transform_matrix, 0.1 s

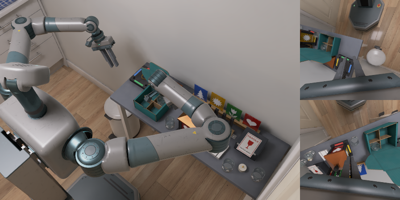R 558 -220 216, 27 -12 -95, 49 87 3, 3. L 589 238 190, 0 -41 -91, -40 84 -38, 24. Base. Camera -80 -713 1405, 40 42 -81, 64 -76 -7
right matrix: -0.829 0.488 0.272 0.558 0.473 0.872 -0.124 -0.220 -0.297 0.026 -0.954 0.216; gripper: 0.003
left matrix: -0.917 -0.399 0.003 0.589 -0.365 0.837 -0.408 0.238 0.161 -0.375 -0.913 0.190; gripper: 0.024
base: 0.000 0.000 0.000

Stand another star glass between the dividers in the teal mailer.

right matrix: -0.811 0.526 0.257 0.546 0.508 0.850 -0.137 -0.289 -0.291 0.019 -0.957 0.210; gripper: 0.007
left matrix: -0.978 -0.207 -0.034 0.597 -0.179 0.911 -0.372 0.226 0.108 -0.357 -0.928 0.194
